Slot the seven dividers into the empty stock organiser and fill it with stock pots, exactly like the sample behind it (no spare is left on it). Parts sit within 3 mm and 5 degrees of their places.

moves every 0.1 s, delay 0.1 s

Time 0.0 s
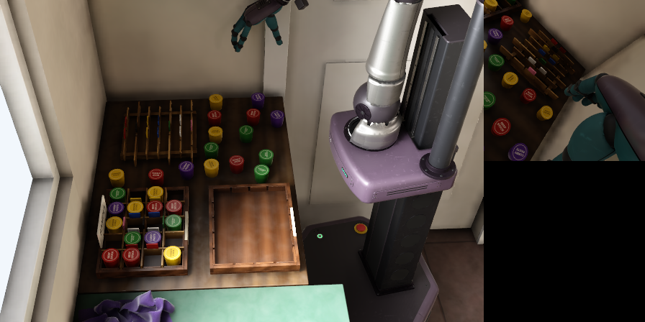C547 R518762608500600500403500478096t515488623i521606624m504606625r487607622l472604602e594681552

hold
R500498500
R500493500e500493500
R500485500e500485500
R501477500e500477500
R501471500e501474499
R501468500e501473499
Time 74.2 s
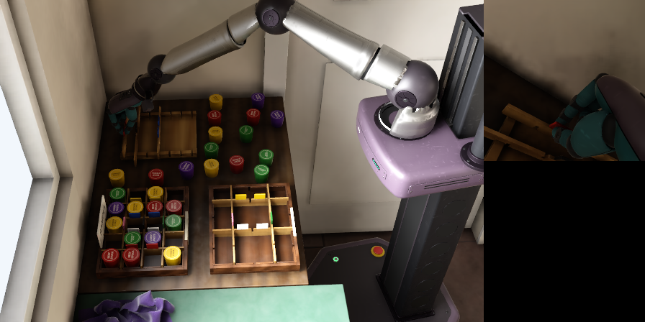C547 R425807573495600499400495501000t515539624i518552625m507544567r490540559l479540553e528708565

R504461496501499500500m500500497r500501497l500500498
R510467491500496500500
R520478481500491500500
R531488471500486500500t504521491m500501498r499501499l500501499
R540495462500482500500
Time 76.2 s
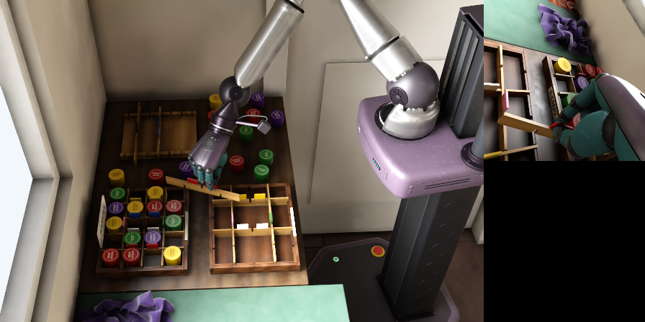C547 R492796506496600495453493412000t515540623i517552626m507545563r490543556l478542550e550688582

R551499450499477500500
R552500451499477500500
R549500453499478500500
R546500457500479500500
R538503464500482500500
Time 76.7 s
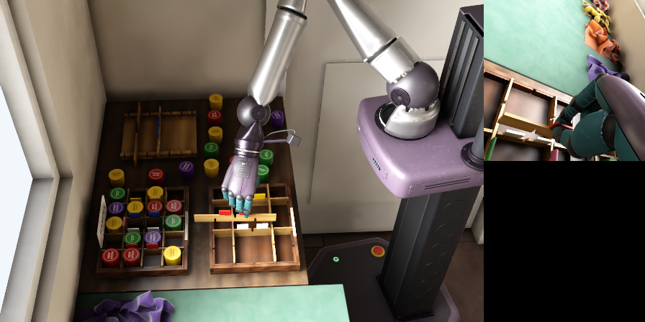C547 R513796485497600493484493401000t515540623i517552626m507545563r490543556l478542550e545688576

R528508474500487500500
R518513484499492500500
R509515493
R504513497
hold
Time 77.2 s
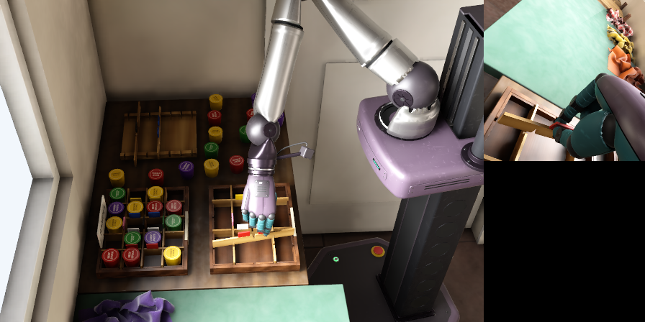C547 R520801478498600492497492400000t515540623i517552626m507545563r490543556l478542550e539692572

hold
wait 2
Rt506521491
hold
R500500501
hold
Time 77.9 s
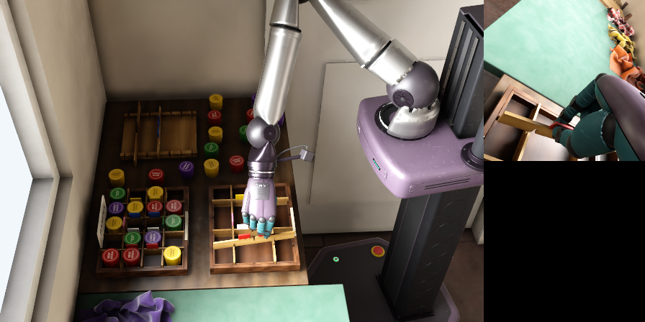C547 R520802478498600492497492400000t516540624i517552626m507545563r490543556l478542550e538693572

hold
hold
R501499503495505499500
R501498504491509499500
R500499504491509498500
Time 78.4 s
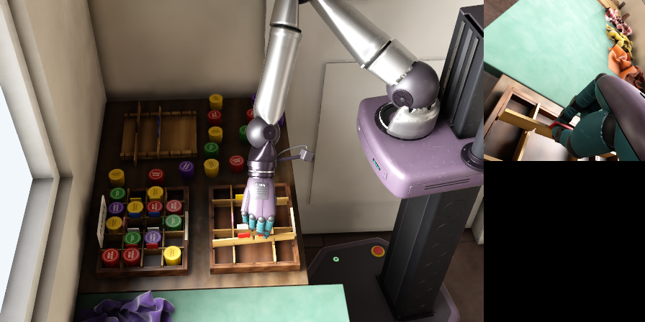C547 R520802478498599488492488401000t516540624i517552626m507545563r490543556l478542550e539696576

R500501503
R500504501
R500506500
R501508500
R501510500
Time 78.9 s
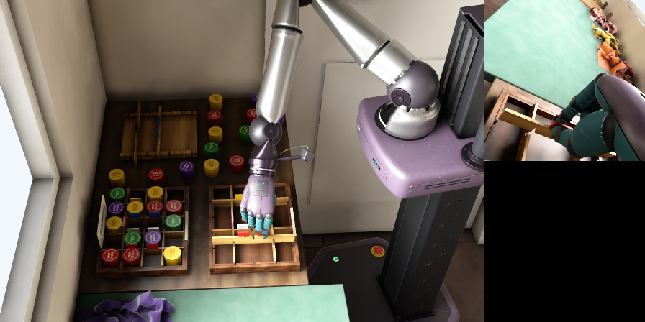C547 R520804479499599483488483402000t516540624i517552626m507545563r490543556l478542550e540701580

R501509500
R500507500
R500505500500500500500
hold
R501503500
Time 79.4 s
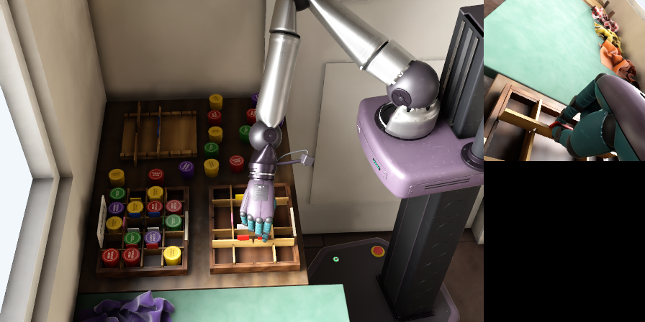C547 R520807478499599483488483402000t516540624i517552626m507545563r490543556l478542550e538703579

R500503500
R500503500
hold
hold
hold
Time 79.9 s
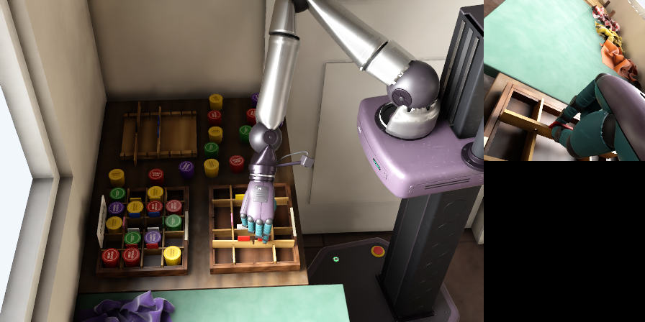C547 R520808478499599483488483402000t516539624i517552625m507545563r490543556l478542550e538704579

R500496501
R500492501
R500488500
R501487500
hold
hold
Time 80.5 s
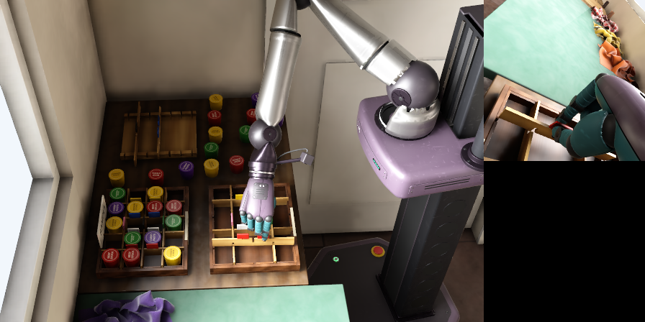C547 R520804478499599483487483402000t516540624i517552626m507545563r490543556l478542550e540701580

hold
R501499500
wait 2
R501501500500498500500
R501503500499496500500
R501503500499496500500
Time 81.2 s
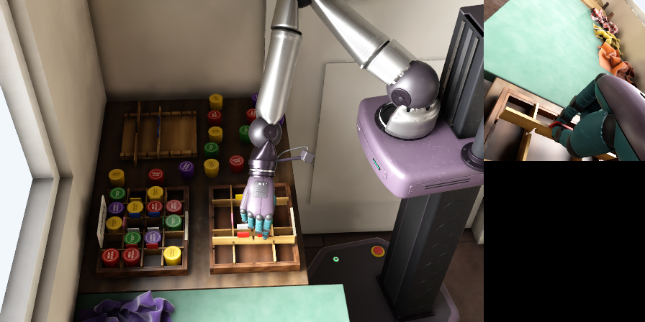C547 R520804478500599483490483402000t516540624i517552626m507545563r490543556l478542550e539702580

hold
hold
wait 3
R501501500500500499500
R501503500
R501505500
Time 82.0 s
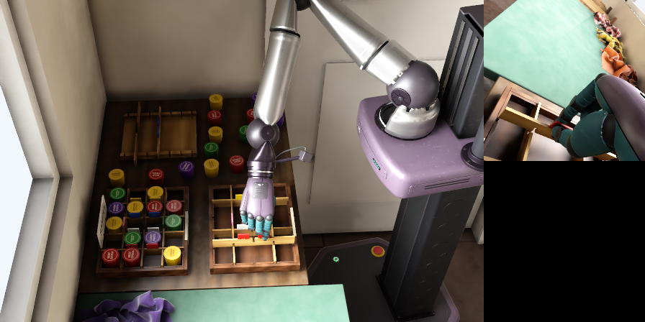C547 R520805478500598482491483402000t516540624i517552626m507545563r490543556l478542550e539704581

R501506500
R500505500
R500504500
R500503500
R501503500500500501500
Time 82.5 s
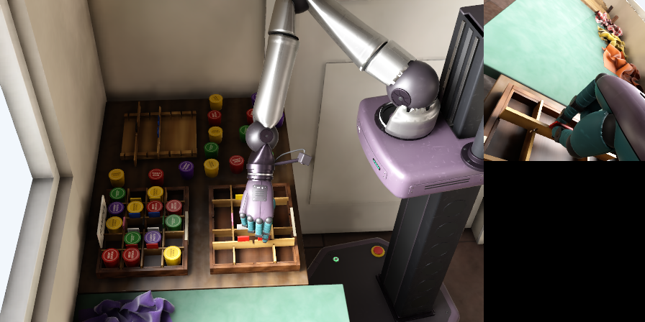C547 R520807478501598482491483402000t516540624i517552626m507545563r490543556l478542550e538706581

hold
hold
R501500500
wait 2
R501502500
R501505500500500501500
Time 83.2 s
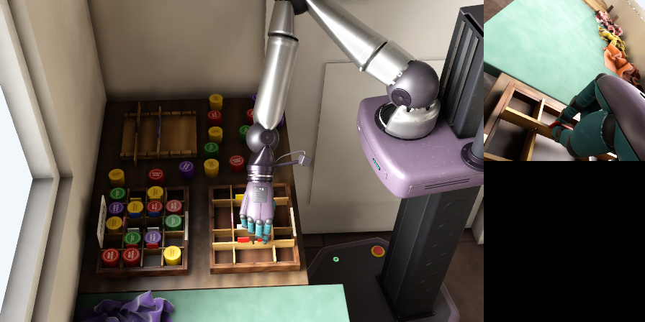C547 R520808478500598482491483402000t516540624i517552626m507545563r490543556l478542550e538706581

R501507500
R502507500500500502500
R502506501
R502505501
hold
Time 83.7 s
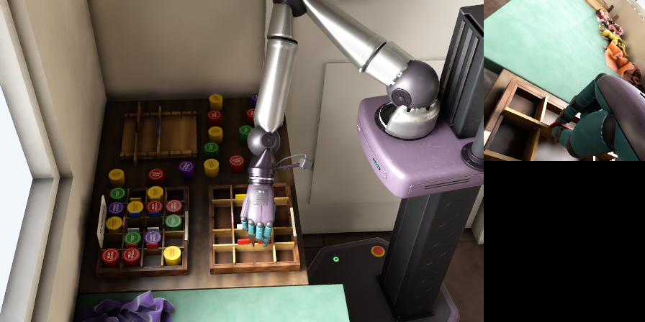C547 R520811478498598483492482402000t516540624i517552626m507545563r490543556l478542550e537708580

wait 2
Rt502511496i502488495
Rt501500500i500499500
Rt500498500i500502500
Rt500496500i499504500
Rt500493500i499508499m500499503r500499502l500499501
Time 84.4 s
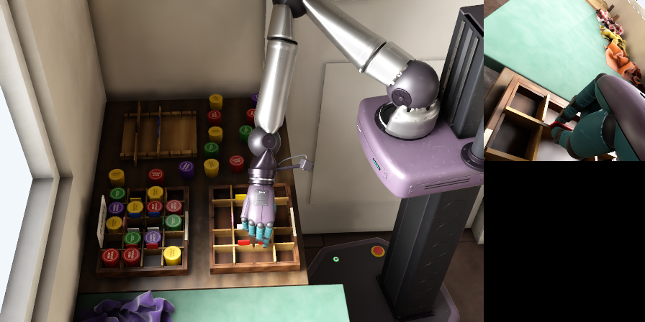C547 R520811478498598483492482402000t516537624i517555626m507545563r490543556l478542550e537709580

Rt499492500i498509499m500500506r500496504l501498505
Rt499497501i498505500r500499505l500499504
Rm500500503r500499503l501498504
R501495500m500500502r500501505l500499504
R501488500i500499500m500500502l501499504
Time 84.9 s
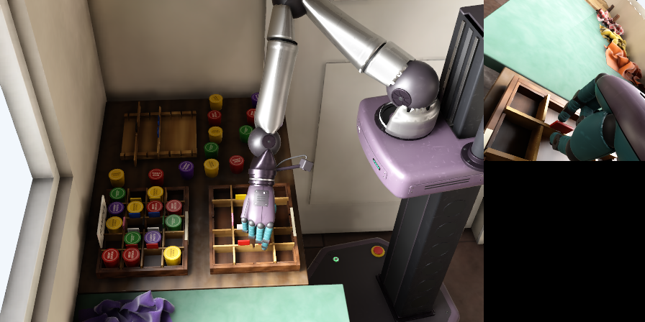C547 R520811478498598482492482402006t515532625i515562626m507544569r490541562l478539557e537708580

R500480501
R498474503500501500500m499500502r500500502
R493476510500504500500m499500502l500500501
R484484519501508500500m500500502r500499501
R474493531501513500500m500500502r500499501
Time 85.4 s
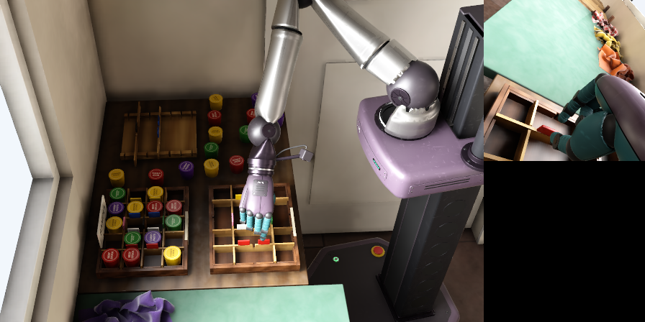C547 R517802482497599483486483402006t515532625i515562626m506544572r490541565l479539559e542701583

R465497541501518500500
R459499548501521499500
R456499551502522499500m500499501
R454500553502523499500
R455500553502523499500
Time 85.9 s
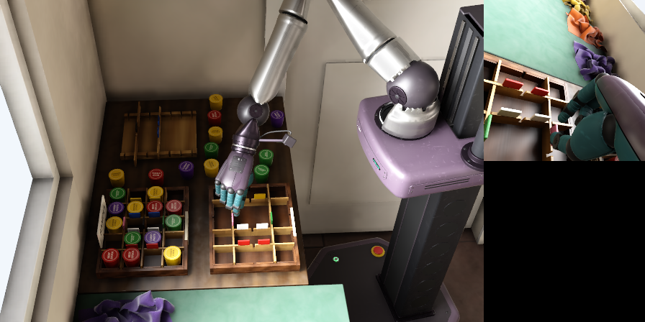C547 R501802501494599486460485410005t515532625i515562626m506543574r490540566l479539559e551699590

R455500553502523499500
R455499553502523499500
R454499552502523499500
R454499553502523499500
R454499552502523499500
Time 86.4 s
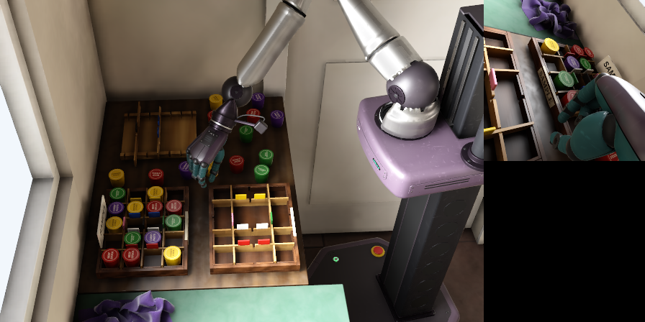C547 R481802523493599491432488428005t515532625i515562626m506543574r490540566l479539559e554696591

R455499552502523499500
R455499552502523499500
R454499552502523499500
R454498553502523499500
R454498552501522499500
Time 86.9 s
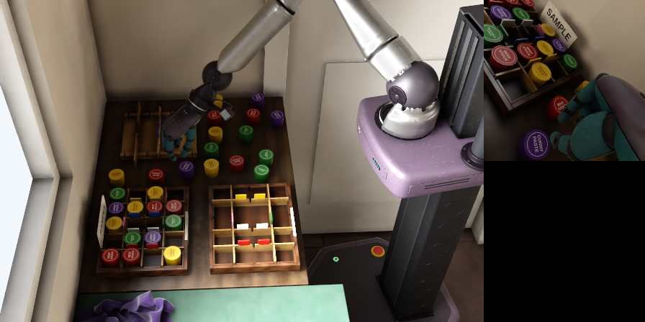C547 R459802548493600496410492457005t515532625i515562626m506543574r490540566l479539559e550694586

R454498552501522499500
R454499552501523499500
R454499552501523499500
R455498551501522499500
R460501545501520499500
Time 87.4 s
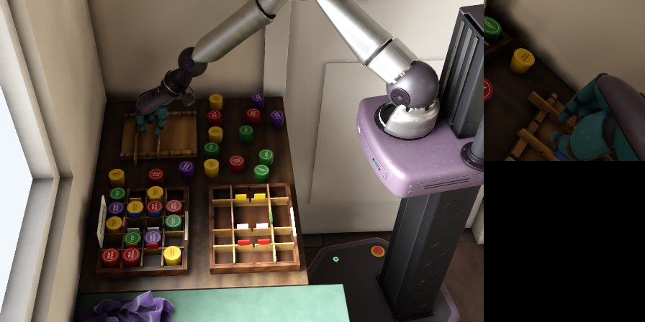C547 R442803568495600498401494485005t515532625i515562626m506543574r490540566l479539559e540697577

R467505537501517499500
R477510525501512499500
R487512515501507500500
R495511506
R500507502
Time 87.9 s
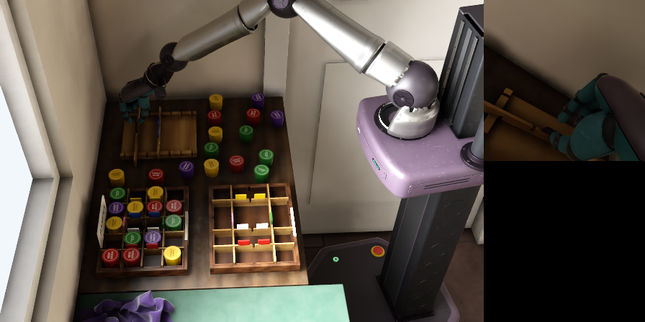C547 R432807579496600499400496502005t515532625i515562626m506543574r490540566l479539559e533704572

R501503500
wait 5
R502499499
hold
hold
hold
R500502499
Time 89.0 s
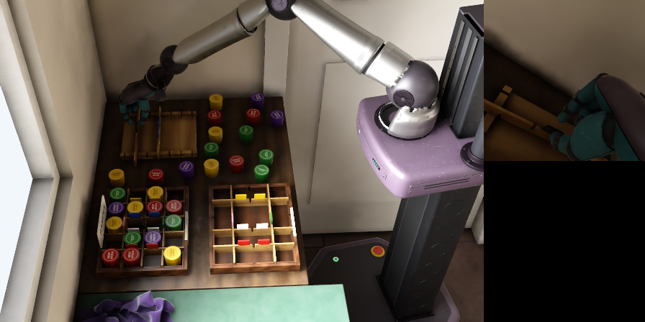C547 R432807579495600499400495502005t515532625i515562626m506543574r490540566l479539559e533704572

R500506499
R500510499
R501511500
R501509499
R501507499
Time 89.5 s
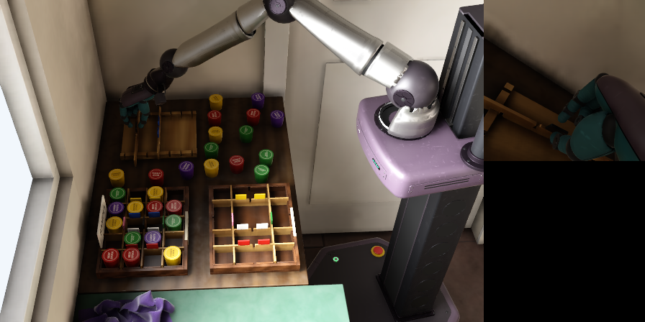C547 R432811579495600499400495502005t515532625i515562626m506543574r490540566l479539559e532707572

hold
hold
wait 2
Rt500506500i501494500
hold
Rt500506500i501494500
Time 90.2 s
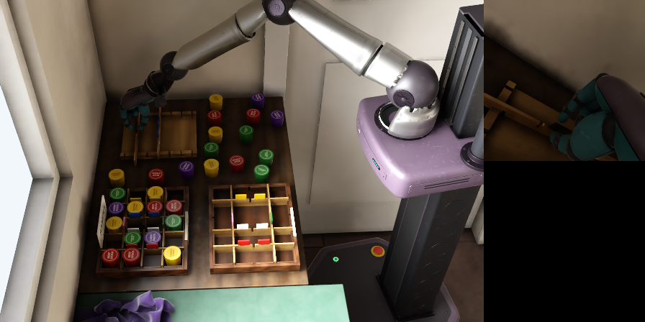C547 R432812579495600499400495502002t515535625i516559626m506543574r490540566l479539559e531708572

R501499500t500506500i501494500
Rt500506500i500494500
Rt501509496i501491496m500500499r500500499l500500499
Rt502517492i503483492m500500497r500500497l501500498
Rt503524488i505477488l501500497
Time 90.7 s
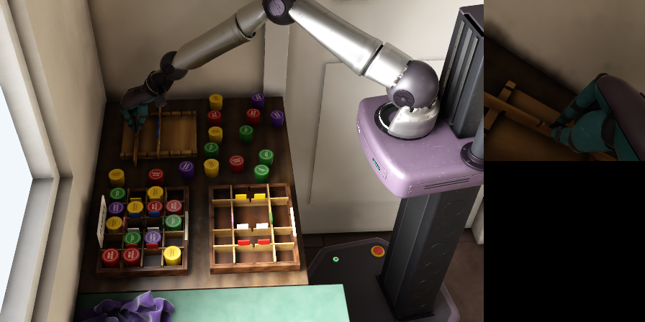C547 R432812579495600499400495502000t515539625i516554626m506543574r490540565l479539559e531708572

R501498500i504478489m500500497r500500497
R501495499i504478489m500500497r500500497l501500497
R501490499m500500497r500500497
R501483499m500500497r500500497l500500498
R502473499m500500497r500500497l500500498
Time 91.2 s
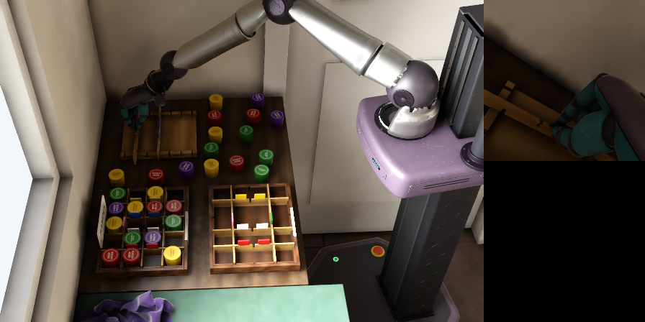C547 R432811579495600499400495502000t515540624i516553625m506543569r490540561l480539555e532706572

R502462499
R504461497500498500500m500500497r500501498l500501498
R508467493500493500500
R514480488500487499500
R518490483500481500500m500501498r499501499l500501499
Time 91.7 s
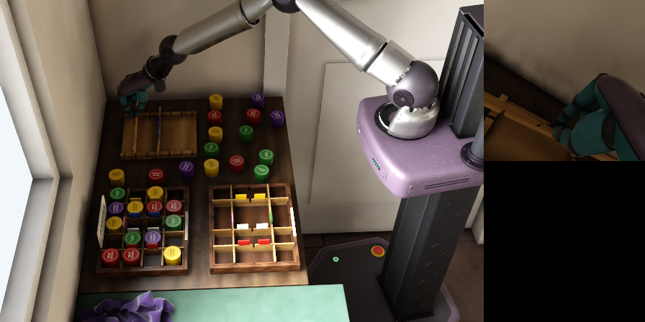C547 R433797578495600499400495497000t515541624i516553625m506544565r491541558l479540552e537697572

R521496479500477500500
R523498477500476501500
R524498476500475501500r500501499l500501499
R524498476499475500500
R524499476499474500500
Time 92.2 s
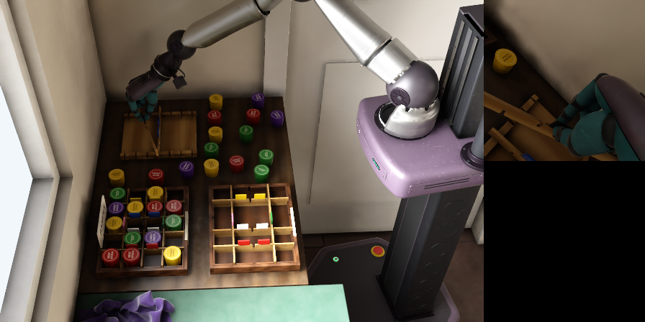C547 R442796569495600499406495465000t515541624i516553625m506545563r490542556l478541551e544698583

R524499476499474500500
R524499476499475501500
R524499476499475500500
R524499477499475500500
R524499476499474500500
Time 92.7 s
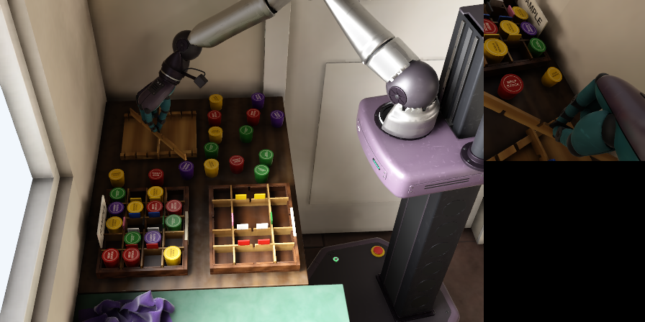C547 R451796559496600496426494433000t515541624i516553625m506545563r490542556l478542551e549703590

R524499477499475500500
R524499476499475500500
R523499476500475500500
R523499476499474500500
R524499476499475500500
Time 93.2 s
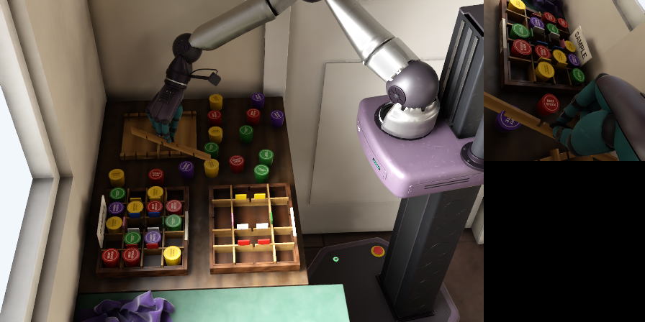C547 R461796549497600494455494411000t515541624i516553625m506545563r490542556l478542551e549706592

R524499476499475500500
R524499476500475500500
R524499476500474500500
R524499476500474500500
R524500476499475499500
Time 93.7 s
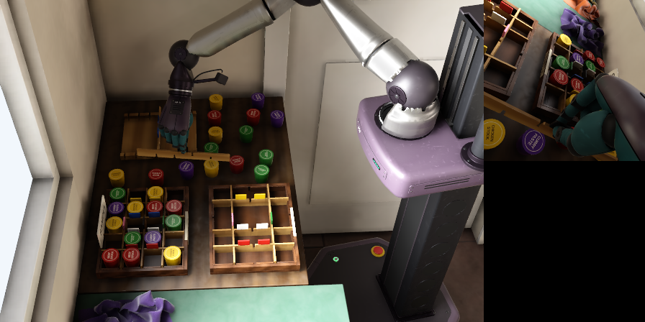C547 R471796539499600493491493401000t515541624i516553625m506545563r490542556l478542551e546708590

R524499476499475499500
R523499476499475499500
R523499476500475500500
R523500476500475500500
R524500476500475500500
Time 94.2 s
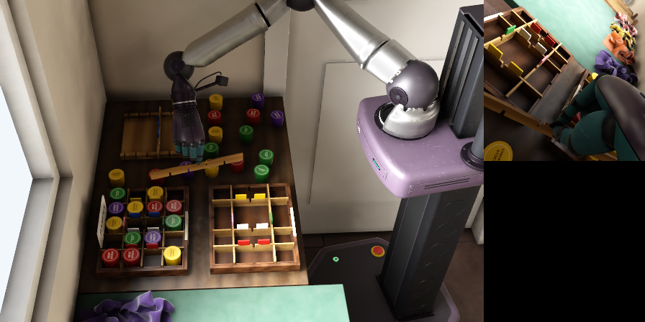C547 R481796528502600493531492405000t515541624i516553625m506545563r490542556l478542551e542709586

R524499476499475499500
R524499476499474499500
R523499476499474499500
R523499476500475500500
R523499476500475500500
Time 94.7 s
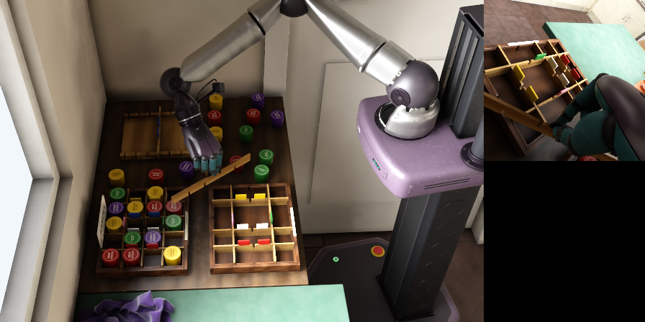C547 R491796518506600493563491423000t515541624i516553625m506545563r490542556l478542551e536709580

R524499476500475500500
R524499476500475499500
R524499476500475499500
R524499476500475499500
R524499476500475500500
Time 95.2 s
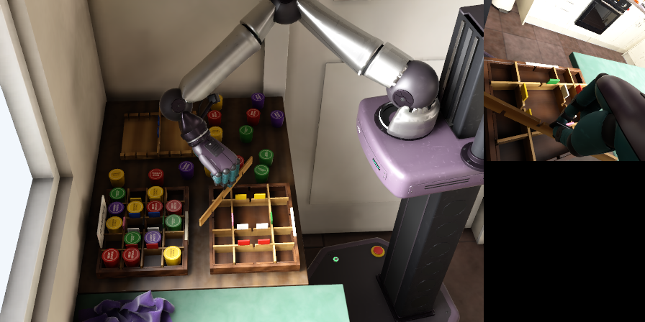C547 R500796509508600496585491448000t515541624i516553625m506545563r490542556l478542551e531708571

R523499476500475500500
R523499476500475500500
R523500476500475499500
R521503479500478499500
R517508484500483499500
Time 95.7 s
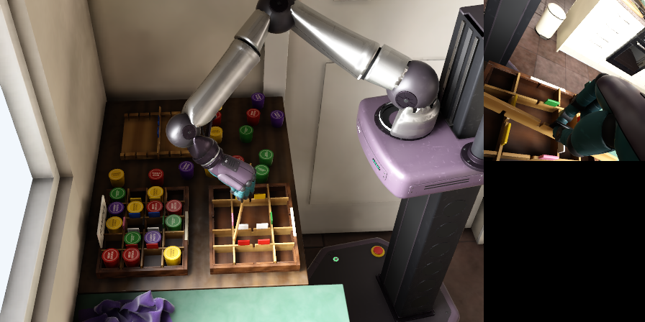C547 R509796499509600499598491482000t515541624i516553625m506545563r490542556l478542551e526708561

R511513490500489500500e492511488
R506515495500494500500
R503513498
hold
hold
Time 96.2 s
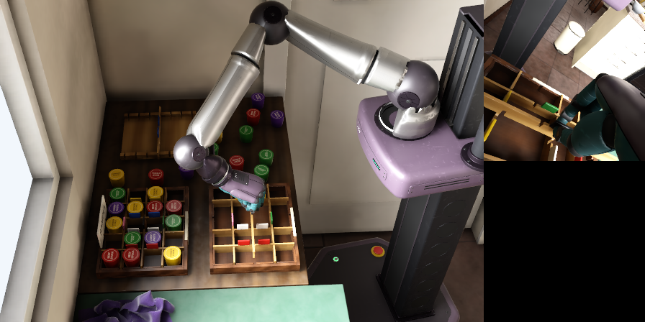C547 R513801495510599500599490495000t515541624i516553625m506545563r490542556l478542551e523712557

hold
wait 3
R500500502
hold
hold
hold
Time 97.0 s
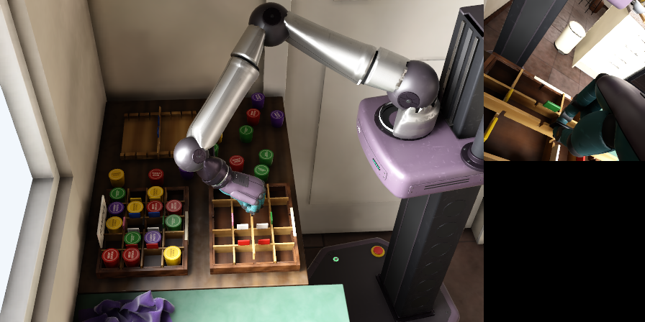C547 R512801495510599500599490495000t515541624i516553625m506545563r490542556l478542551e523712558

hold
R502501501501499500500
R502504502501499499500
R502506502
R501507502
R501508501
